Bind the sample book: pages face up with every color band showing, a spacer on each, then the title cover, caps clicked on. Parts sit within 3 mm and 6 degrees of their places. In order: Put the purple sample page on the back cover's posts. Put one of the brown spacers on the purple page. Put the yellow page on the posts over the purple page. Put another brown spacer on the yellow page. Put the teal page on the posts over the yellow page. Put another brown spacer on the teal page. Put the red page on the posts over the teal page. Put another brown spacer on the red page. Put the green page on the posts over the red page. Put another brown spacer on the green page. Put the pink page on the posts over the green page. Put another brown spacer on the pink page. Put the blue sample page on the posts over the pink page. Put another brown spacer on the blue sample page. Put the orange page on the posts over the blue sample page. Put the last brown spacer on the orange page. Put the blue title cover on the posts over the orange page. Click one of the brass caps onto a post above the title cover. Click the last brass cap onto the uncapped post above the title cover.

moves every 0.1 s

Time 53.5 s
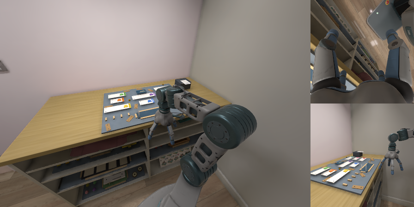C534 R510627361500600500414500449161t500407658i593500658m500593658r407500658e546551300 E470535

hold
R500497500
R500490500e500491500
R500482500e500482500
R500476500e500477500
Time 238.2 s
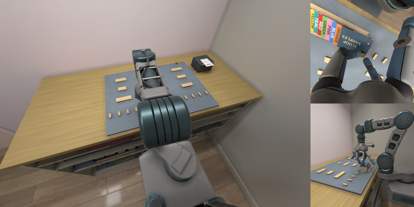C553 R485619346500600500400500506013t500484657i623500639m500516657r376500639e501547276 E483553

Rt500504501m500495500
R500501500m500495500
R500503500t500505500m500495500
R500505500t500506500m500495500
R500507500t500506500m500495500
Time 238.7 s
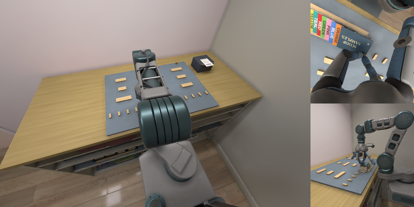C553 R485620346500600500400500506001t500490658i624500638m500510658r376500638e501547276 E483553

R500508500t500502499m500496499
R500510500t500506496i498500501m500490495r502500501
R500512500500500500500t500510494i495500505m500485492r506500505
R501513500i493500506r507500506
R501514500i493500505r507500505
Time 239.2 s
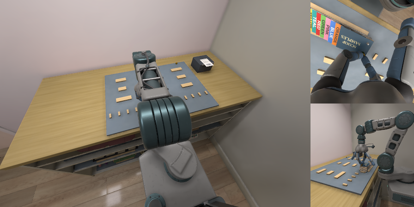C553 R485621347500600501400499505000t500491658i620500642m500509657r380500642e501547277 E483553

Ri493500505r507500505
Ri493500505r507500505
Ri493500505r507500505
Ri493500505r507500505
Ri493500505r507500504
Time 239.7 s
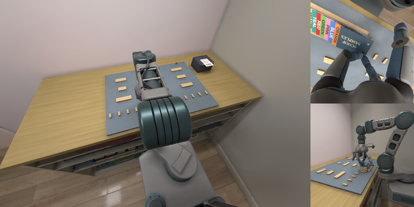C553 R485621347499600501400499506000t500491658i611500649m500509657r389500648e501547277 E483553

Ri493500504r507500504
Ri493500504r508500504
Ri496500502r507500504
R501512500t500509496i496500502m500488494r506500503
R501508500t500508497m500489495
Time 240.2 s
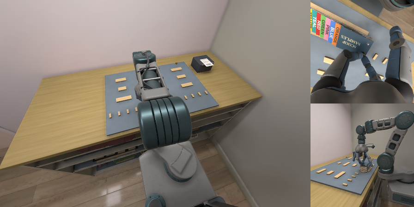C553 R485621347499600501400499506000t500491658i602500654m500509657r400500655e501547276 E483553

R500504500t500507497m500490496r501500500
R500501500i501500499m500491496r497500499
R500499500t500504498i503500498m500493497r494500497
R500498500t500498499i512500493m500501498r488500493
R500497500t500491499i518500489m500509499r485500491
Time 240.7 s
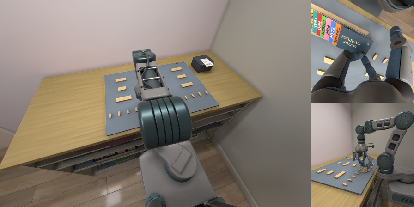C553 R485620346500600500400500506000t500491658i604500653m500508658r397500653e501547276 E483553

Rt500488500m500512500r486500491
R500500500i514500489r487500491
R500502500r489500491
R500504500i506500495
R500507500
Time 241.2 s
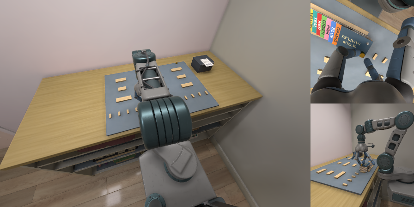C553 R485620346500600500400500506022t500479658i623500639m500520658r378500640e501547276 E483553

R500508500
R501507500
R501504500
hold
hold
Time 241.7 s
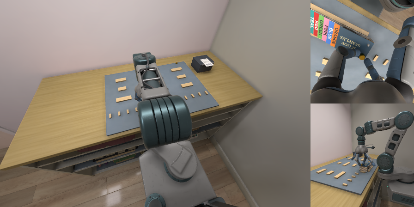C553 R485623346500600500400500506022t500479658i624500638m500520658r376500638e501547276 E483553

Rt500505500m500494500
hold
Rt500506500
Rm500499500
Rt500503498i499500501m500494497r501500501
Ri497500503m500493496r503500503
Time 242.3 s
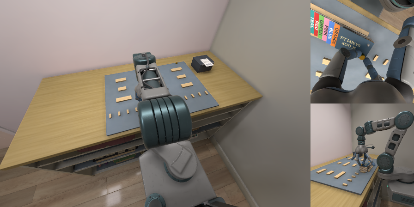C553 R485623346500600500400500506015t500484658i624500638m500517659r376500638e501547276 E483553

Rt500504498i495500504m500491496r505500504
Ri495500504m500493497r505500504
R500499500i496500503r504500503
R500498500t500505498i494500505r506500505
R500498500i494500505m500493497r506500505
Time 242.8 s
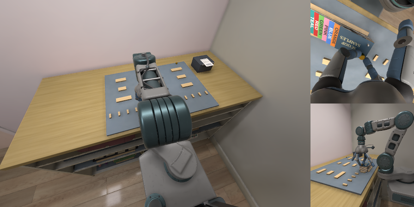C553 R485623346500600500400500506014t500484658i617500644m500516658r383500644e501547276 E483553

hold
Ri499500501r501500501
Ri502500499r499500499
hold
Ri503500498r497500498
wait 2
R500501500
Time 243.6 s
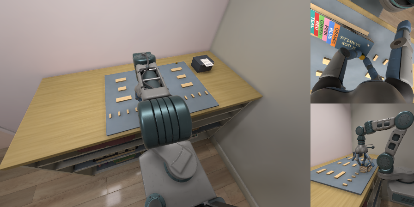C553 R485622346500600500400500506014t500484658i616500645m500516658r384500645e501547276 E483553

R500502500t500503499m500495498
Rt500501499m500498499
Rt500499500m500501500
Rt500497500m500503500
Rt500495500m500505500
hold
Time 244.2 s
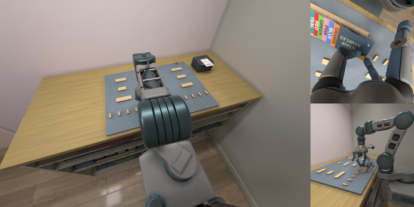C553 R485623346500600500400500506019t500481658i616500645m500519658r384500645e501547276 E483553

hold
Ri503500498r497500498
R500499500t500495500i505500496m500505499r495500496
R500492500t500487500i506500495m500513499r494500495
R501484501
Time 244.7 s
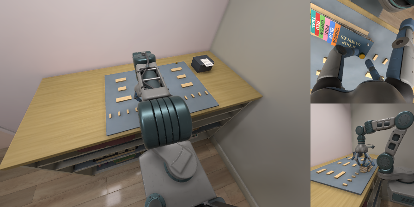C553 R485622346500600500400500506033t500474658i620500642m500526658r380500642e501547276 E483553

R504477506i504500497r496500497
R506474512
R507481516m500501500
R507491516i501500499r499500499
R505498510
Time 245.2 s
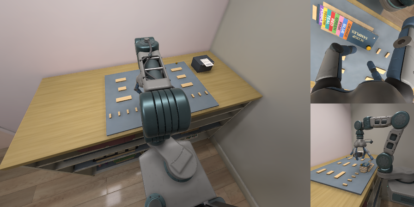C553 R488612353500600500400500506050t500465658i624500639m500535657r376500639e502546281 E483553

Re496499503
hold
hold
hold
Rt500497501i499500501m500503501r501500501
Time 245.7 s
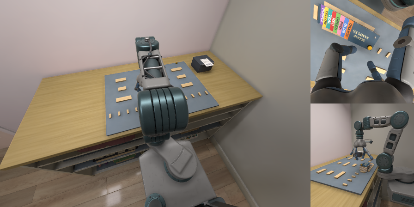C553 R489612353500600500400500506050t500465658i624500638m500535657r376500638e501546282 E483553

Rt500483504i492500506m500517504r508500506
Rt500464505i481500514m500537505r519500514
Rt500452500i474500516m500546501r526500516
Rt500457495i477500513m500544496r523500513
Rm500529495
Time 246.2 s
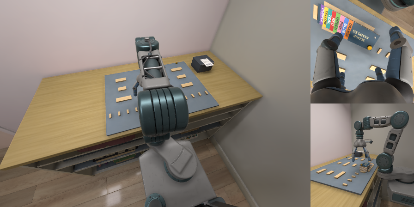C553 R489612353500600500400500506152t500413659i598500655m500583660r402500655e501546282 E483553

hold
Rt500497499
hold
R502500504500501501500t500512501i487500501m500489500r513500501
R506501511501503501500t500513501i487500501
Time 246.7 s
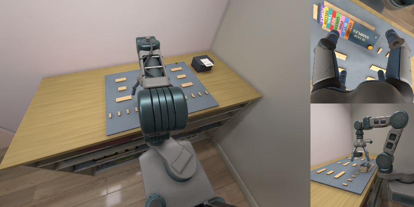C553 R489612354499600500400499507157t500413658i589500658m500588658r411500658e501546282 E483553

R512502523503506502500t500511500i488500500m500489499r512500500
R517503536504509504500t500509499i490500499m500491499r510500499
R522503546505512505500t500510499i490500499m500490499r510500499
R526504551506513505500t500510500i489500500m500489500r511500500
R527504553508513505500t500511500i488500500m500488500r512500500
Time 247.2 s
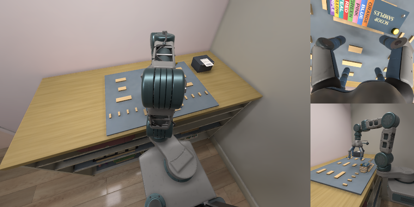C553 R499613376493599509404491525125t500429658i572500657m500572657r428500657e502544296 E483553

R527505554508514505500t500512500i487500500m500488500r512500500
R527505555508514504500t500511500i488500500m500488500r512500500
R527504555509514503500t500511500i488500500m500488500r512500500
R526504554509514503500t500512500i488500500m500488500r512500500
R526504554509514503500t500512500i488500500m500488500r512500500
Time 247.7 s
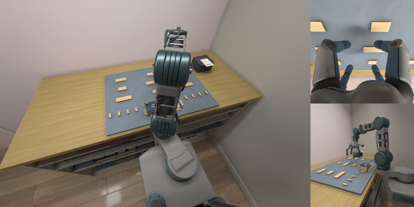C553 R513616405491597525414480546089t500447658i555500658m500555658r445500658e510544316 E483553

R526505554510514502500t500512500i488500500m500488500r512500500
R525504554510513502500t500512500i488500500m500488500r512500500
R523503549509512501500t500513500i488500500m500488500r512500500
R521503544508511500500t500513500i488500500m500488500r512500500
R517503537507510500500t500513500i488500500m500488500r512500500
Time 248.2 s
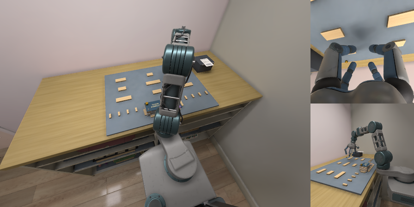C553 R526618430496592539426471561053t500466658i537500658m500538658r462500658e516548333 E483553

R513502531506508500500t500513500i488500500m500488500r512500500
R512502526505507500500t500513500i488500500m500487500r512500500
R510501523504506500500t500512500i488500500m500487500r513500500
R509501521504505500500t500506500i487500500m500487500r513500500
R510502521504505499500t500504498i496500498m500496498r504500498
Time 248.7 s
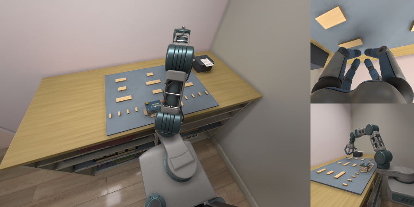C553 R532619444500589546434466566019t500482658i520500658m500520658r480500658e519552343 E483553

R510502521504505499500t500512494i484500492m500484492r516500492
R509502521504506500500t500504499i495500498m500495498r505500498
R509502520504506500500t500509496i485500493m500485493r515500493
R510502520504505499500t500507496i486500493m500487493r514500493
R510503521504505499500t500496502i503500503m500503503r497500503
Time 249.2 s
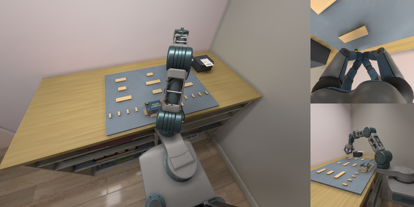C553 R537620455506586551440462570001t500490654i511500654m500510653r489500654e521557350 E483553

R510504521503505499500t500497502i504500502m500505503r496500502
R509504521503505499500i503500502m500504502r497500502
R509504520504506499500t500498501i503500502m500504502r497500502
R509505520504505499500t500503499i495500498m500495498r505500498
R509506520503504499500t500507496i488500494m500488494r512500494
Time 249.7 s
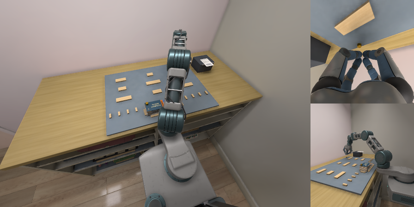C553 R542622465512583555446459573009t500487657i515500656m500515656r485500656e523564358 E483553

R510507520502503500500t500498501i501500501m500501501r499500501
R510508520
R509509518m500504503
R508510517i502500501r498500501
R507510515
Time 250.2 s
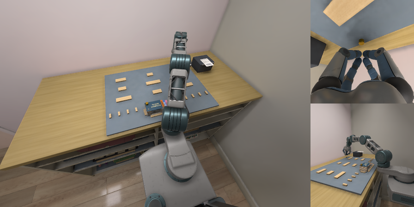C553 R547627476513582555448458574012t500485657i515500657m500515658r485500657e527574367 E483553

R506509513
R504507509
hold
hold
hold
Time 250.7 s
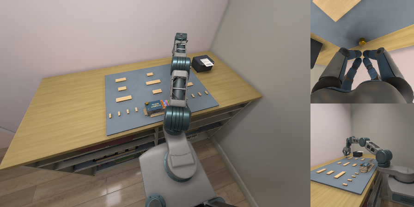C553 R548629479513582556448458574012t500485657i515500657m500515658r485500657e529580371 E483553

hold
R500505500
R500509500
R500511499
R499510498
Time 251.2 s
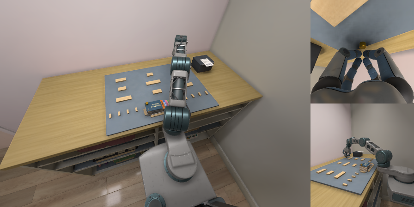C553 R549633478513582556448458574012t500485657i515500657m500515658r485500657e529580371 E483553

R498506496
R498503495
R498501494
R497499495
R497500496
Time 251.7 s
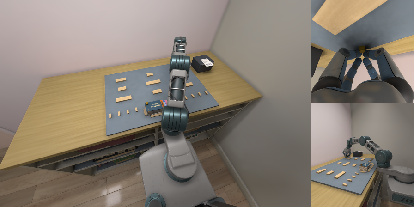C553 R547634476513582556448458574012t500485657i515500657m500515658r485500657e528576369 E483553

hold
hold
hold
hold
R498499498
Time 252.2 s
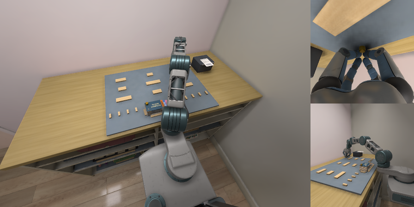C553 R547634476513582556448458574012t500485657i515500657m500515658r485500657e527576368 E483553

R495499496
R492500494
R489501492
R487500490
R484500488e485490489
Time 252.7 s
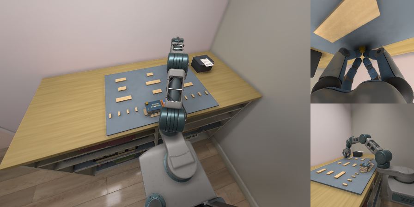C553 R542634472513582556448458574012t500485657i515500657m500515658r485500657e523572365 E483553

R483500487
R483500487
R484500487
R484500487
R483500487
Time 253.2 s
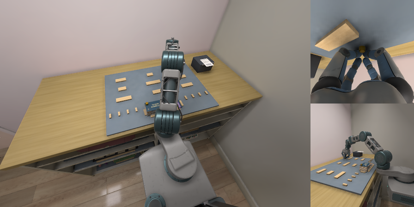C553 R534634466513582556448458574012t500485657i515500657m500515658r485500657e516566359 E483553

R483500486
R484500486
R484499486
R485500485
R486500484
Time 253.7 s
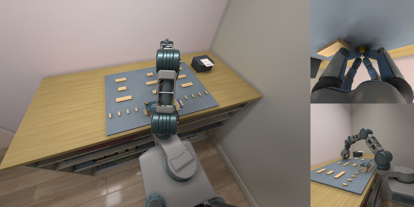C553 R525634457513582556448458574012t500485657i515500657m500515658r485500657e510561352 E483553

R488500482
R488500482
R490500482
R491500482
R493500484
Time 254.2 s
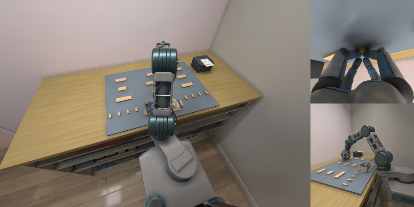C553 R519634449513582556448458574012t500485657i515500657m500515658r485500657e506556344 E483553

R494500486
R496500489
R497499493
R499495497
R500490501499499500500
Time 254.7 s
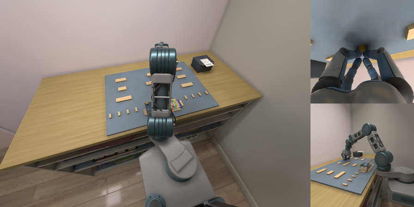C553 R517633444513582556447458574012t500485657i515500657m500515658r485500657e504554340 E483553

R501489501495492501500
R501491500490484502500
R501495499487479502500
R500497498486476501500
R499498497485475500500
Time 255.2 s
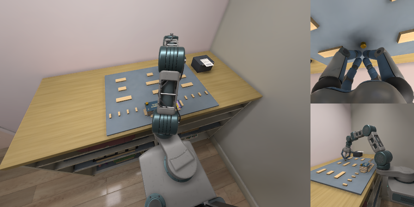C553 R517629443496592540426470561012t500485657i515500657m500515658r485500657e513555345 E483553

R500499497485475498500
R500500497485475497500
R499501497486475496500
R499500497486476494500
R498500497487477493500
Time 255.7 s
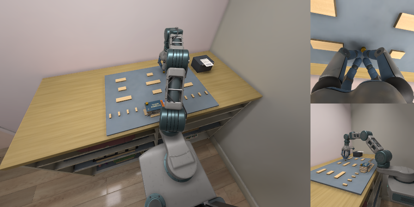C553 R516629440493599512405490528012t500485657i515500657m500515658r485500657e521564360 E483553

R498501497490479493500
R500501497492482494500e510521518
R499500496494488495500
R500501498497494498500
hold
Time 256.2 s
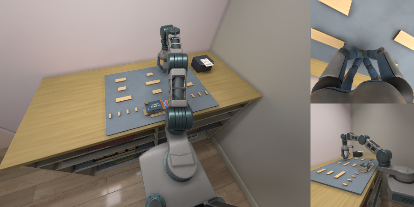C553 R516629439500600500400500506012t500485657i515500657m500515658r485500657e524574368 E483553

hold
R501500500
hold
hold
hold
hold
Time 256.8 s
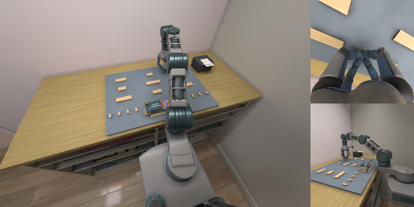C553 R516629439500600500400500506012t500485657i515500657m500515658r485500657e524573368 E483553

Rt500496501i506500503m500504501r494500503
Rt500477506i531500508m500523506r469500508
Rt500451507i571500503m500551507r429500503
Rt500443503i590500487m500567500r410500487
Rt500447495i580500475m500559494r420500475
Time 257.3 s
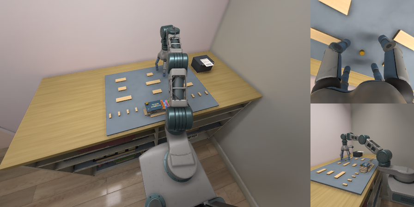C553 R516629439500600501400500506115t500433664i588500660m500567664r412500660e524573368 E483553

Rt500465492
hold
Ri510500492r490500492
hold
Rt500512500m500488500
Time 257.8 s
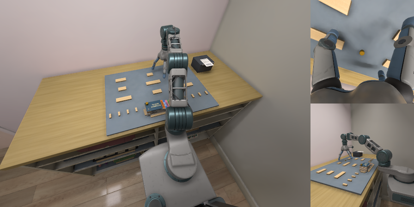C553 R516629439500600501400500506161t500407657i623500639m500593657r377500639e524573368 E483553

Ri501500499m500488500
Rt500512500m500489500
Rt500511499m500490499
Rt500511500m500489500
Rt500512500m500489500
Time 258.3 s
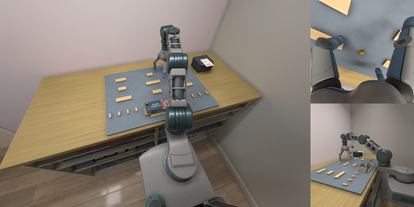C553 R516629439500600501400500506127t500428657i624500638m500574658r376500638e524573368 E483553

Rt500512500m500488500
Rt500512500m500489500
Rt500512500m500489500
Rt500512500m500489500
Rt500512500m500489500
